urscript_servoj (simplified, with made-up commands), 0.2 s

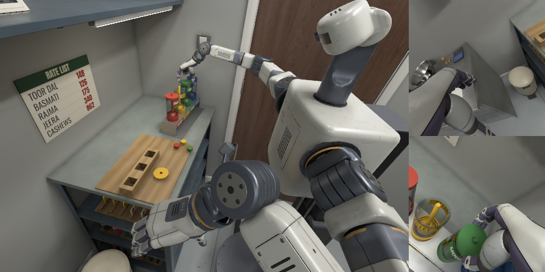R joints 66 84 -59 68 94 -60 -14, 527 -664 1101, 0 1 -100, 100 -8 0, 58, tips 16 9 125, 24 81 125, 6 83 125, -10 42 56, -22 42 51. L joints 121 88 -97 140 -100 82 -127, 400 310 1185, 0 0 -100, -100 0 0, 96, tips 15 12 123, 21 -106 124, 4 -106 125, -13 -107 122, -28 -104 102. Torso joints 779. Base. Camera 350 499 1589, 2 -79 -61, -99 -9 7
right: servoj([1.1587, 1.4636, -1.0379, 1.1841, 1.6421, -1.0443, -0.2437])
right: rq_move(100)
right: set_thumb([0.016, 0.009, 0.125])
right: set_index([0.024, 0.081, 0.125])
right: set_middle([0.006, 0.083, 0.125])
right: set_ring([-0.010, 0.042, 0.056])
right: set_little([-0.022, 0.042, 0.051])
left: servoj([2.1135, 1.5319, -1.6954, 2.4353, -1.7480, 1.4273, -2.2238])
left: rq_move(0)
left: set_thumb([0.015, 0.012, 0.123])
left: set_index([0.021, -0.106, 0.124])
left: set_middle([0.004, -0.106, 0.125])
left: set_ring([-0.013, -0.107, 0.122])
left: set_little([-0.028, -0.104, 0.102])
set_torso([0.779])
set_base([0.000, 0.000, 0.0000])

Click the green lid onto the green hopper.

right: servoj([1.1511, 1.4635, -1.0409, 1.1867, 1.6444, -1.0337, -0.2419])
right: rq_move(139)
right: set_thumb([0.017, 0.042, 0.119])
right: set_index([0.023, 0.064, 0.122])
right: set_middle([0.005, 0.067, 0.121])
right: set_little([-0.021, 0.041, 0.051])
set_base([0.000, 0.000, -0.0002])
